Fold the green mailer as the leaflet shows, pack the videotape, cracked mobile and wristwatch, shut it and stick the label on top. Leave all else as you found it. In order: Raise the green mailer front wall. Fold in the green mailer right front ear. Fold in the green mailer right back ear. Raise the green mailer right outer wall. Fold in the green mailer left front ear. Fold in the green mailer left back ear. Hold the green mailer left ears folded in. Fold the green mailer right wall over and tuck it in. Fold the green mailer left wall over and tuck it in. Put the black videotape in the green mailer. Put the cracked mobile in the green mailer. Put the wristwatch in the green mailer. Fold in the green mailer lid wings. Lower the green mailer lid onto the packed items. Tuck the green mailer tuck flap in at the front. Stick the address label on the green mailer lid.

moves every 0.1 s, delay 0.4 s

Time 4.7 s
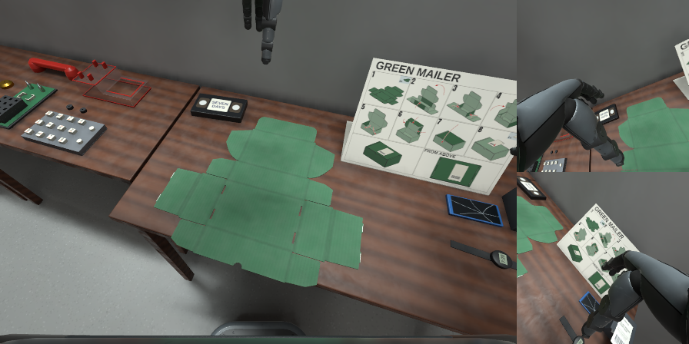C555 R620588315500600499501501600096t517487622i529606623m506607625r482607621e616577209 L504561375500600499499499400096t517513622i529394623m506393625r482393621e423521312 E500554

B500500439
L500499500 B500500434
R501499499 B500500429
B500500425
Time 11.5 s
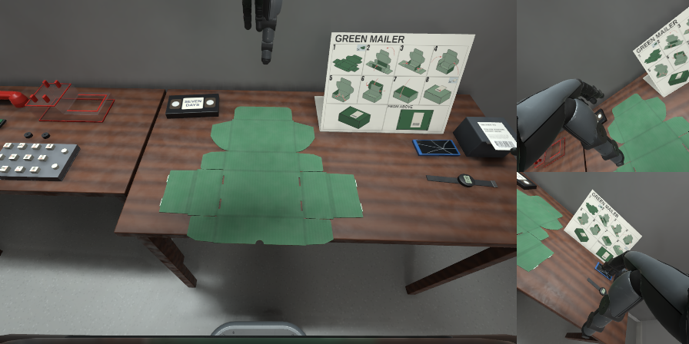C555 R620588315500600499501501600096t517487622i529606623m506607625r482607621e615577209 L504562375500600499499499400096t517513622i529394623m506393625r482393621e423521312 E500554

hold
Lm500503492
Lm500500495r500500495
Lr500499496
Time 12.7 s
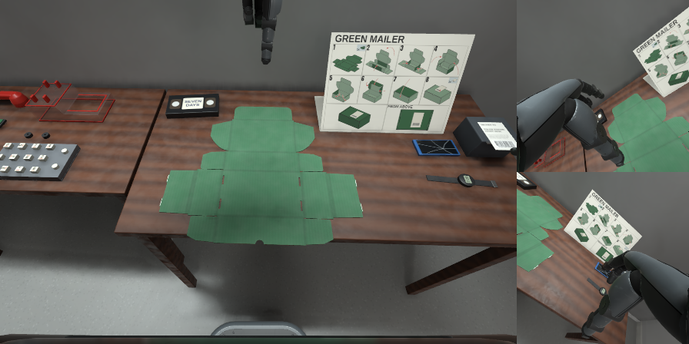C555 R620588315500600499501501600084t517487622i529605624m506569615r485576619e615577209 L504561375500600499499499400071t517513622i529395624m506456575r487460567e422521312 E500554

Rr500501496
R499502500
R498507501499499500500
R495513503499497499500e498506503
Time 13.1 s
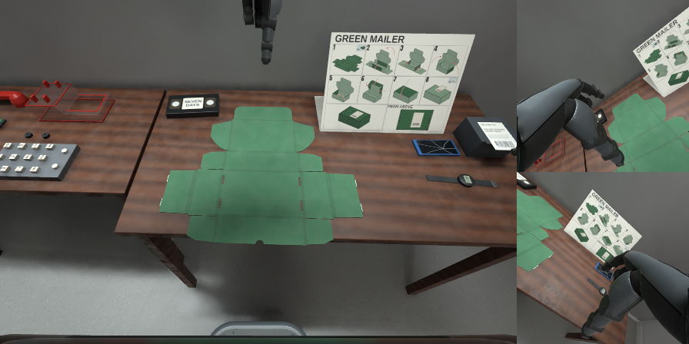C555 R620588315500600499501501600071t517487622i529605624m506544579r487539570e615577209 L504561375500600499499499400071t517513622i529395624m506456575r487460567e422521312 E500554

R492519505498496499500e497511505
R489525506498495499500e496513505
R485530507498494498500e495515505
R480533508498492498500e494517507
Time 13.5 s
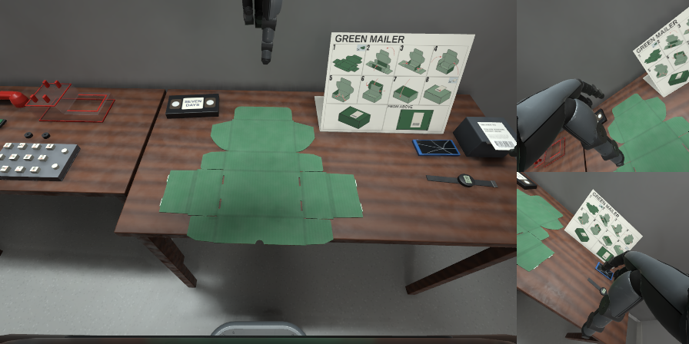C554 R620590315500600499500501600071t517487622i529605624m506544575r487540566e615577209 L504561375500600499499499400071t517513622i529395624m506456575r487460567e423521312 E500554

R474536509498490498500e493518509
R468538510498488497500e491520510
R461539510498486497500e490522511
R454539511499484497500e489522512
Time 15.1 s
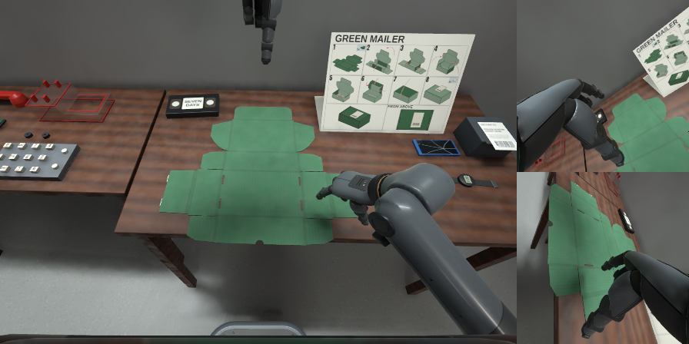C555 R546637326516598512425504565071t517487622i529605624m506544575r487540566e597609230 L504562375500600499499499400071t517513622i529395624m506456575r487460567e423521312 E500554

R459491486507486501500e490506508
R467492487506489500500
R475493490505491500500
R483495493504494501500
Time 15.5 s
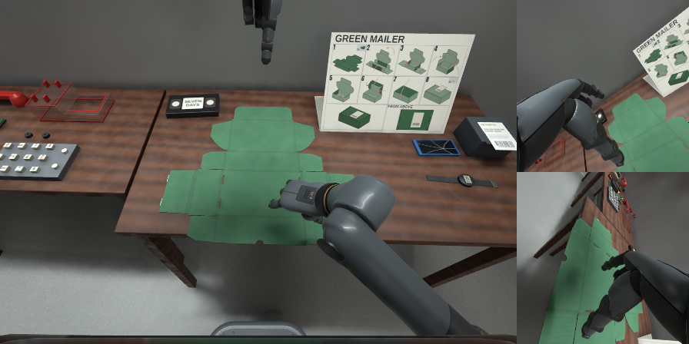C555 R518635322511595529409498541071t517487622i529605624m506544575r487540566e591613236 L504562375500600499499499400071t517513622i529395624m506456575r487460567e423521312 E500554

R490497496502497501500
hold
hold
R501500500500500500500
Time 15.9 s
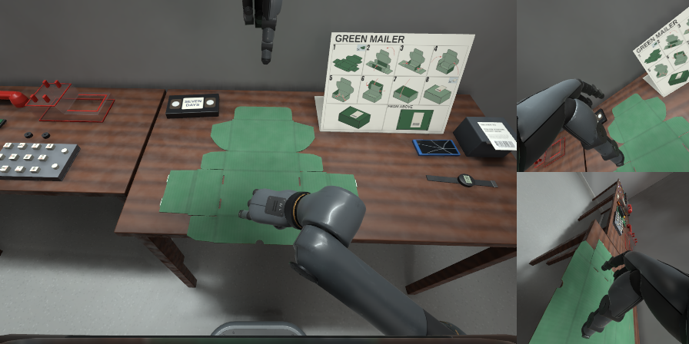C554 R503631317506592540403495524071t517487622i529605624m506544575r487540566e587616240 L504561375500600499499499400071t517513622i529395624m506456575r487460567e423521312 E500554

hold
R500500500
L502501499500500499500
L506503498499500496500
L512505495497501493500e500503501
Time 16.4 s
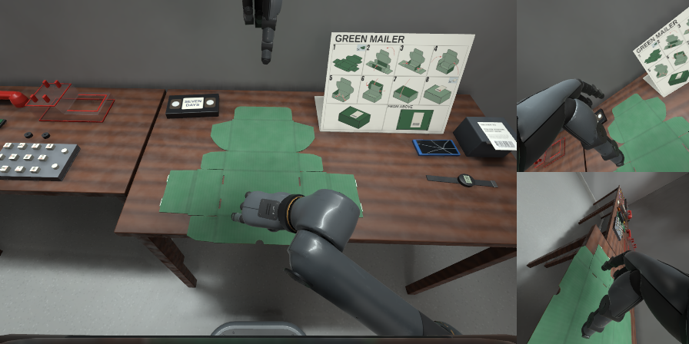C555 R501630316504591542402494521071t517487622i529605624m506544575r487540566e586616241 L504561375500600499499499400071t517513622i529395624m506456575r487460567e423521312 E500554

L519507493495501489500e500503501
L525507491493501484500e499507502
L530507488491500480500e499510503
L535505485489499476500e498511503
L539502484487498472500e498513503
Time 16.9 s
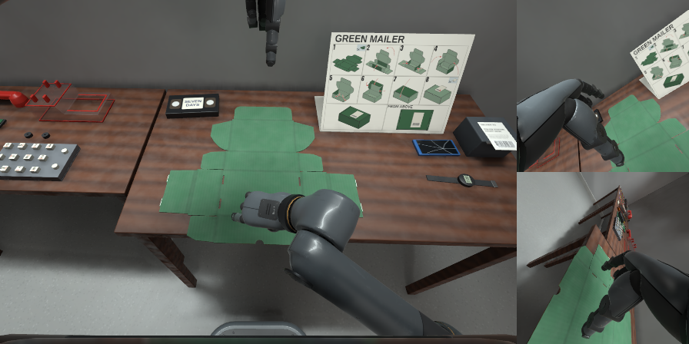C555 R500630316504591542402494521071t517487622i529605624m506544575r487540566e586616241 L507563374505600497499497400071t517513622i529395624m506456575r487460567e423522312 E500554

L541497484484496468500e498514503
L542490485481493465500e497517503
L540482489478490462500e497519503
L535476496475487460500e497522503
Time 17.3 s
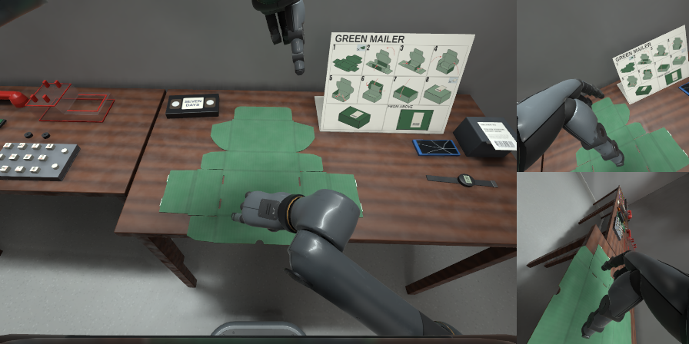C555 R500630316504591542402494521071t517487622i529605624m506544575r487540566e586616241 L520565368533593484496485401071t517513622i529395624m506456575r487460567e422525313 E500554

L527470505471483458500e496521502
L517467517467480457500e495522501
L505469530464477456500e497524501
L492476544462473456500e496527501
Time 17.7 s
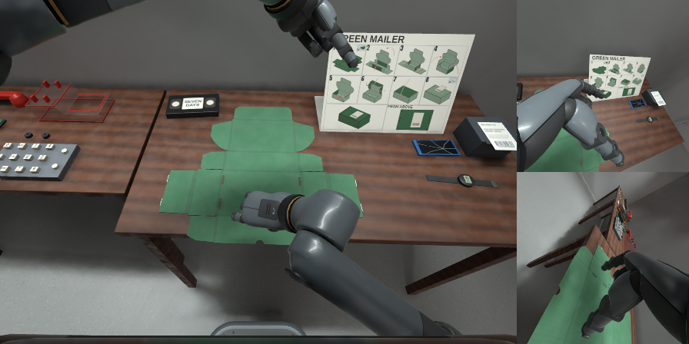C555 R500630316504591542402494521071t517487622i529605624m506544575r487540566e586616241 L537561362570565470493464407071t517513622i529395624m506456575r487460567e422532315 E500554

L478487555460470457500e497527501
L465504562458467458500
L453524564457464460500
L446542559457463463500e500526498
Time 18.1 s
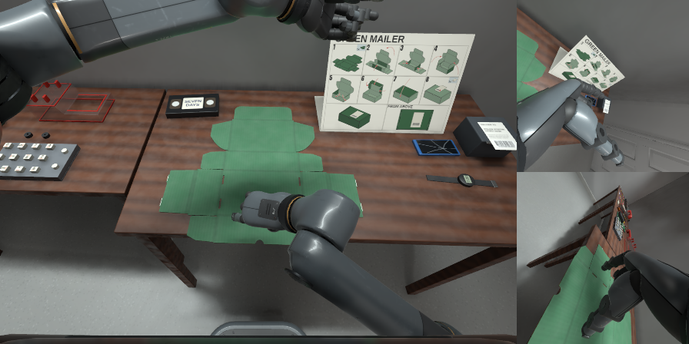C554 R500630316504591542402494521071t517487622i529605624m506544575r487540566e586616241 L549544369598489484481429432071t517513622i529395624m506456575r487460567e421541315 E500554

L441561550457462466500e500526497
L439577536457461469500e501527496
L438587520456459471500
L440591503455457470500
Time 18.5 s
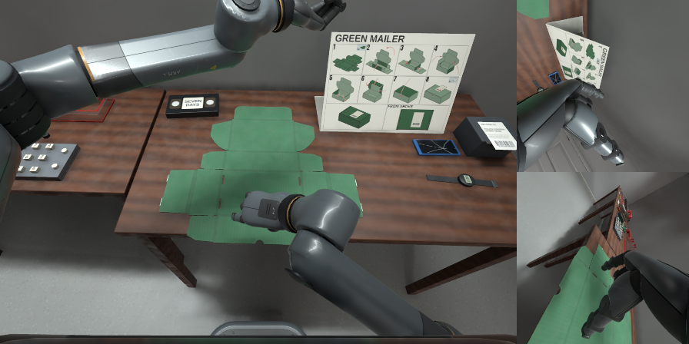C555 R500630316504591542402494521071t517487622i529605624m506544575r487540566e586616241 L534543397568446550456416468071t517513622i529395624m506456575r487460567e419551315 E500554

L441589489454455467500e501524494
L445579480456454463500e498522492
L451562478461453459500e495521490
L457546480466454458500e493519489
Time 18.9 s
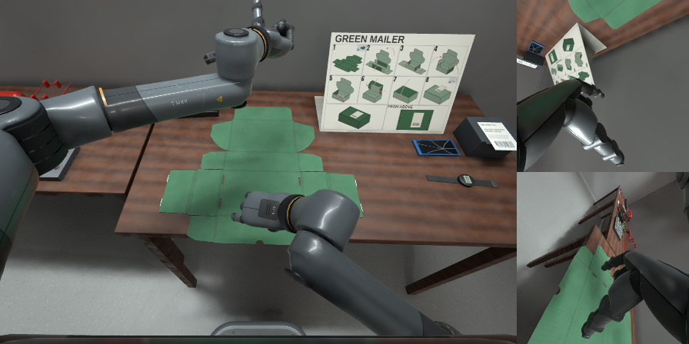C555 R500630316504591542402494521071t517487622i529605624m506544575r487540566e586616240 L506575415502480598431429487071t517513622i529395624m506456575r487460567e419563313 E500554

L463531484472458460500e491516489
L468521488476460463500e490513489
L473515490479464467500
L477510492482467471500
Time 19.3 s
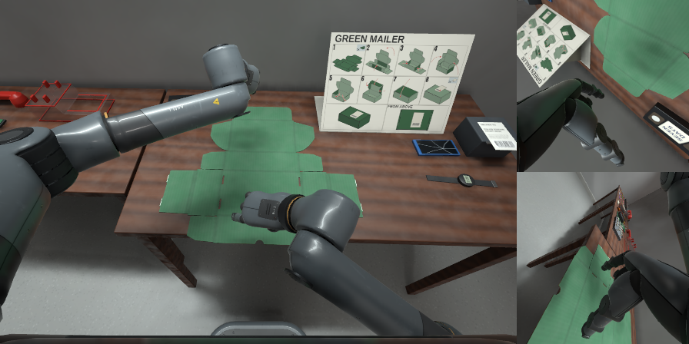C555 R500630316504591542402494521071t517487622i529605624m506544575r487540566e586616241 L480611408451554569413460470071t517513622i529395624m506456575r487460567e418573309 E500554

L480507493484471475500
L484505494486476478500
L486503495489480482500
L489501496491484487500
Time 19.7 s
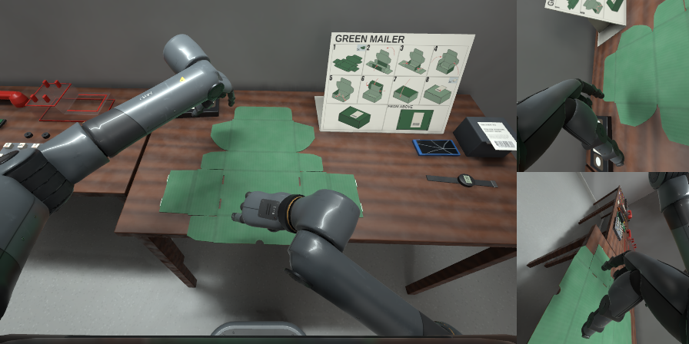C555 R501630316504591542402494521071t517487622i529605624m506544575r487540566e586616241 L467623400470594513429487431071t517513622i529395624m506456575r487460567e414579305 E500554

L492500498493489490500
L496501499496493494500
L498500499
hold
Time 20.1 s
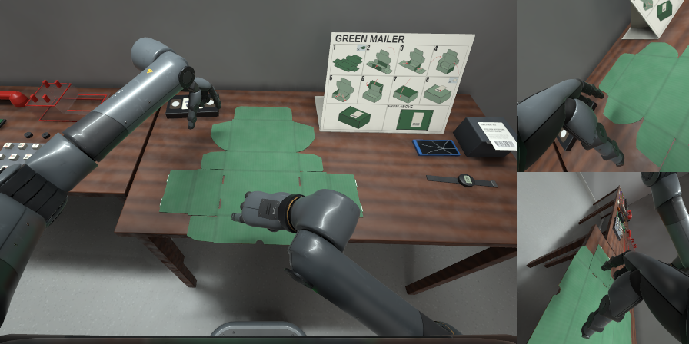C555 R501630316504591542402494521071t517487622i529605624m506544575r487540566e586616241 L461626397503599486456489411071t517513622i529395624m506456575r487460567e411583301 E500554

L500500500500500500500
hold
Ri500499501 Li500501501
R500506500500499500500t500506502i499490502 L498502505t500494502i499511502
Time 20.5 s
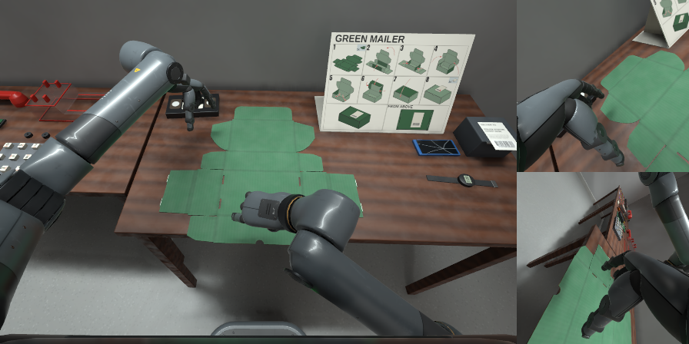C555 R500630316504591542402494521071t517487622i529605624m506544575r487540566e586616241 L459626396515597480466486407071t517513622i529395624m506456575r487460567e410584299 E500554

R500516499500498500500t500511502 L496505512t500489502i499516500
R500526499500497500500t500512501i499488500 L495508520t500488501i499513498
R500533500501496500500t500505500i500497500 L493511525t500489499i499510492
R500533500501496500500t500503500i500497500 L493511525t500490494i499511486
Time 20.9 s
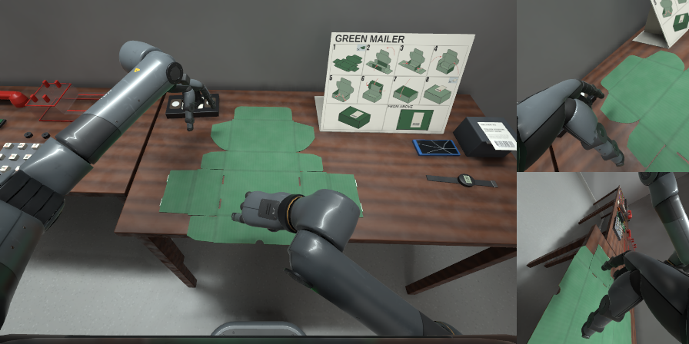C555 R500630316504591542402494521071t517487622i529605624m506544575r487540566e586616241 L459626396515597480466486407071t517513622i529395624m506456575r487460567e410584299 E500554

R500527500500496500500t500501500 L494509521t500488486i499511487
R500517500t500509501i499491500m500500498r500500499 L495505514t500489485i499509492
R500507500t500501500i500499500m500499500r500500501 L498502506t500490490i500503498
R500502499t500507500i500495500m500500499r500499500 Lt500497496i500503500
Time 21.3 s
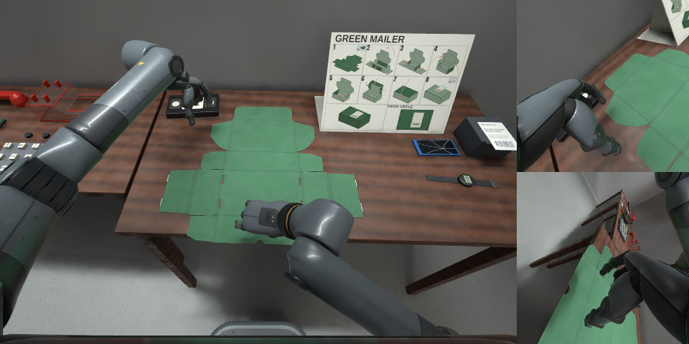C554 R500640316502591542402494517052t517499624i528592625m506544575r487540566e589615238 L456629404515597479466486407048t517499624i527414622m506456575r487460567e417581305 E500554

Rt500498499i501504499m500500501r500500501 Lt500497499
Li500502499
Lt500494499i499505498m500500498r500500498
R500501500i500501500 L499500500t500499500i500501500m500501500r500500499
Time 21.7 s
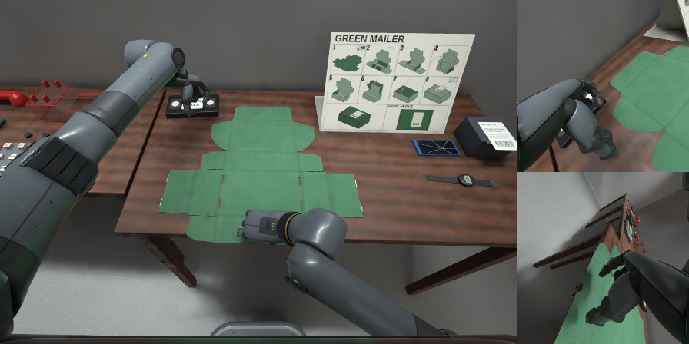C555 R500648316501591542401494513045t517504624i527587625m506544574r487540566e590614237 L455632410515597479466486407027t517484609i526426609m506456575r487460567e423577309 E500554

R499507500 L497501499t500496499i500504499m500500499r500500499
R498513499 L495501499t500501500i500498501m500500501r500500501
R499516498500500501500e496501493
R499515497 Lt500501501i500497501
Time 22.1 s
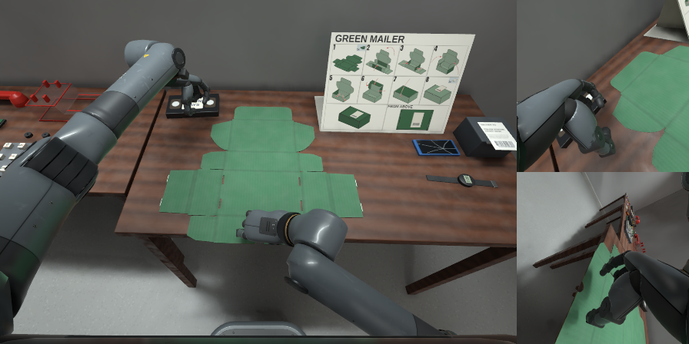C554 R500648316501591542401494513048t517503623i528590625m506544575r487540567e590614237 L455632410515597480466486407023t517482608i526428609m506456575r487460567e423577309 E500554

R498509491 L500500500
R497506485
R497507483t502501501
R497507484t503502501
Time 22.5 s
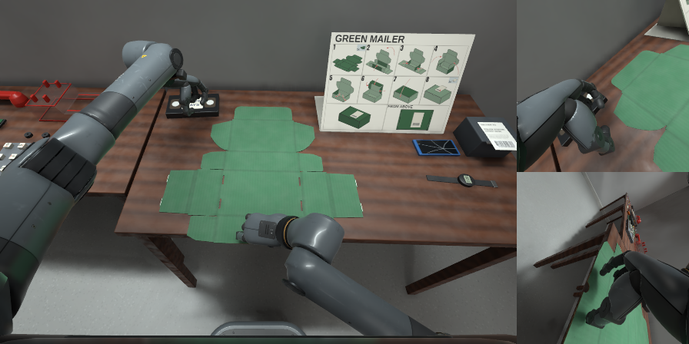C555 R500653316500591542401494513049t517502623i528590625m506544575r487540567e589614236 L453632410515597480466486407020t517479607i526429609m506456575r487460566e423578309 E500554

R499507487
R500507490t504502501
Rt505502501i500499501
R500503498
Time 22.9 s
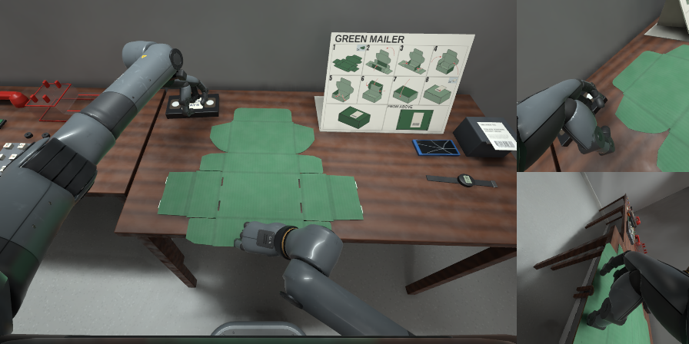C554 R498655311500590543401493514050t515501623i528590625m506544575r487540567e588614231 L453633410515597480466486407021t517479608i526428609m506456575r487460567e423578309 E500554

R500502499t505501500
Rt503501500i500499500
Rt501509501i499491500m500500498r500500498 L502501501
Rt501517500i499482499m500500497r500500497 L509507504503502499500
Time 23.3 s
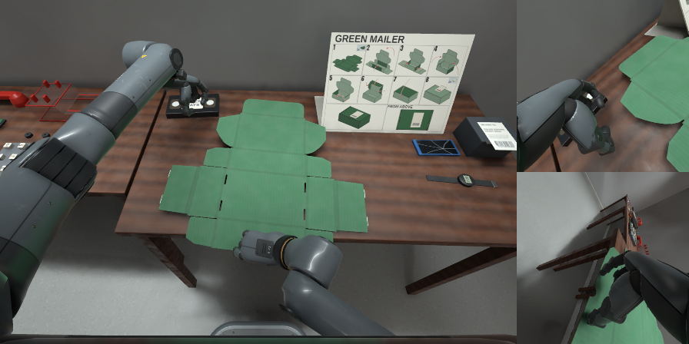C554 R498656308500590543401494513048t515502624i528591625m506544575r487540567e588614228 L453633410515597480466486407021t517479608i526428609m506456575r487460567e423578309 E500554

Rt501520500i498481499m500500497r500500497 L517515507506503497500
Rt501513499i499491499m500500497r500500497 L525523510508504496500
Rt501489499i502516500m500500503r500500502 L529528512509505496500
Rt501483499 L526532510508504497500
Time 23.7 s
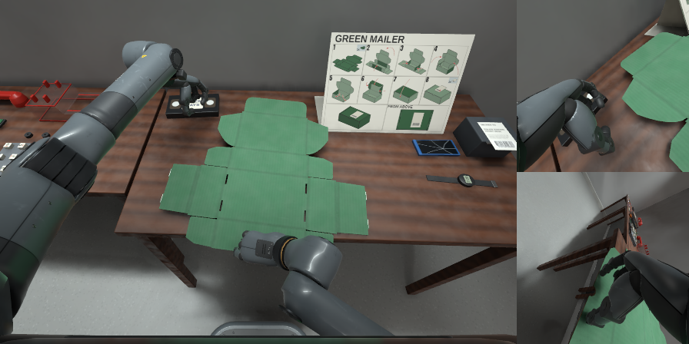C554 R498656307500590543401494513047t516502624i527589625m506544575r487540567e588614228 L453633410515597480466486407021t517479608i526428609m506456575r487460567e423577310 E500554

Rt502481499i502516500r500500503 L517531505505503498500
Rt502487498i501508499 L508526497500501500500
Rt502490499i500502500 L502517491496500503500
Ri500499500 L499507487493500504500
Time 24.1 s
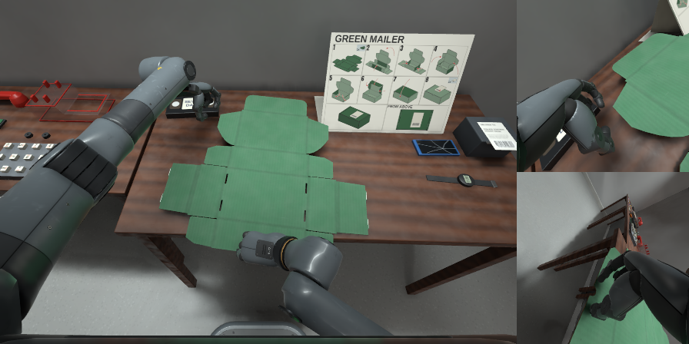C554 R498656307500590543401494513029t516515624i526576625m506544572r487540564e588614228 L463642414519597489460498409021t517479608i526428609m506456575r487460567e432579311 E500554

R501501501t502496500 L498498488492500504500
R501498504500501500500t502500500i500497500 L496496492e494508497
R502495507t501503500 L499497497498500501500e500504498
R502492509500502500500t500505500 L501498498
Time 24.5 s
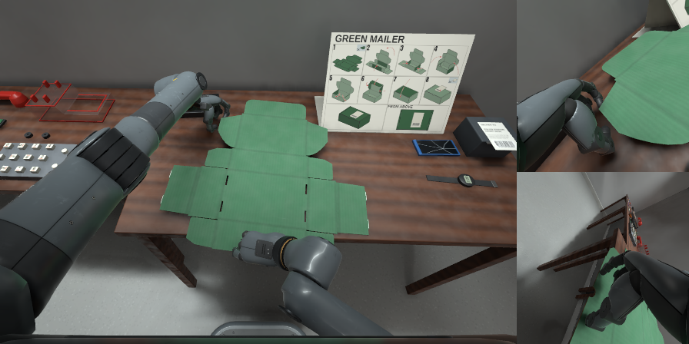C555 R498656307500590543401494513054t516498623i528592625m506544575r487540567e588614228 L468653413519598490458499409021t517479608i526428609m506456575r487460567e443577313 E500554

R502489509500502500500t499505501 L501497499
R504483510t499505501 L499497498
R511480513500502500500i500501500 L499498499499500500500
R518487513500503500500t499502500
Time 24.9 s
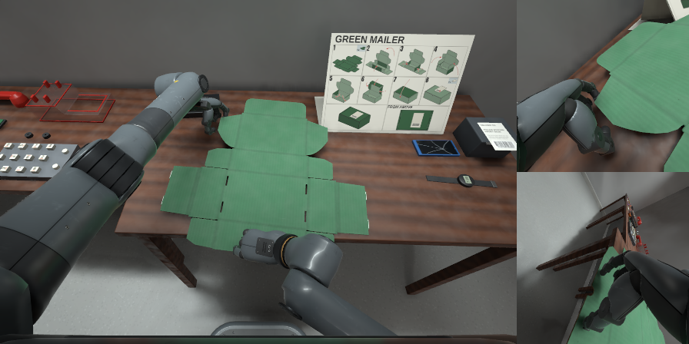C554 R498656309500591543401493514056t518495623i528590625m506544575r487540567e588614229 L467652410516597483458491410021t517479608i526428609m506456575r487460567e440580311 E500554

R513497507 L501499500
hold
hold
R515500506500502500500
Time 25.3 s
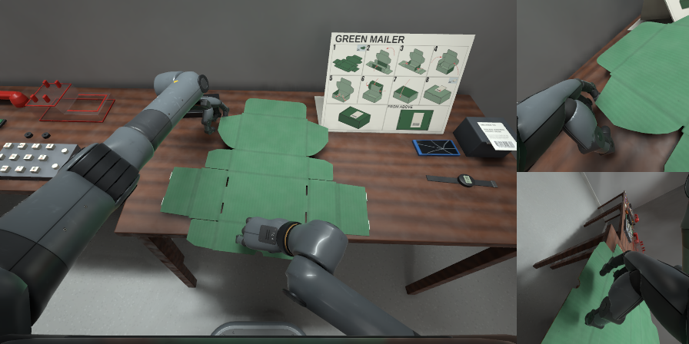C554 R501649313501591542402493517049t517501624i527590625m506544575r487540567e589614232 L467651409515597482458490410021t517479608i526428609m506456575r487460567e439581311 E500554

R531500513500505500500
R538500516500505500500 L500500500
R538500517500505500500 L500500499501500500500
R539500517500506500500
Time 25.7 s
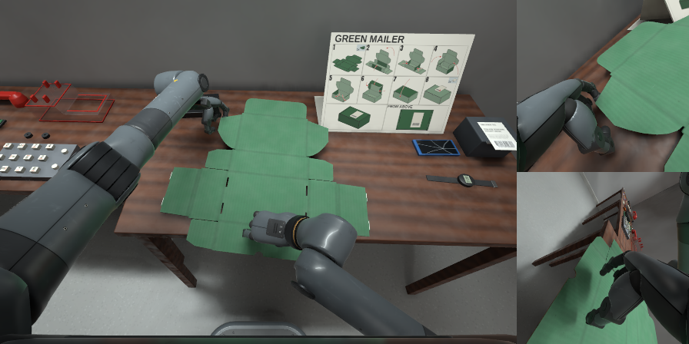C555 R504648315502591542402493518049t517502623i528591625m506544575r487540567e591613233 L467651409515597481458489410021t517479608i526428609m506456575r487460567e438581311 E500554

R540502517500506499500
R531508514500505499500
R520515509500503500500 L501498500
R510519504e497502496 L500491496499500500500
